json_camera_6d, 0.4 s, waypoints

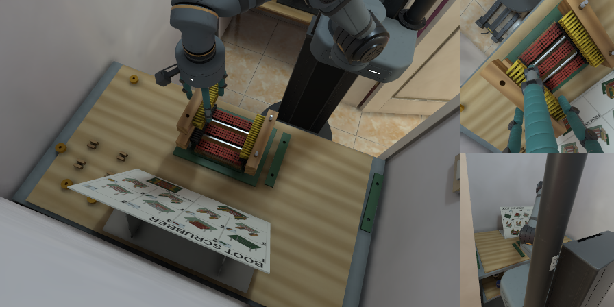R -62 -136 762, -1 34 94, 93 35 -12, 80. Base. Camera 838, 5 -41 -91
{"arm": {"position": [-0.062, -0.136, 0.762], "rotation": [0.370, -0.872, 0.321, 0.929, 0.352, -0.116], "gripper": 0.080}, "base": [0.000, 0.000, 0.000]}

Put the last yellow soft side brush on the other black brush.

{"arm": {"position": [-0.063, -0.132, 0.773], "rotation": [0.373, -0.872, 0.316, 0.928, 0.355, -0.114], "gripper": 0.070}, "base": [0.000, 0.000, 0.000]}
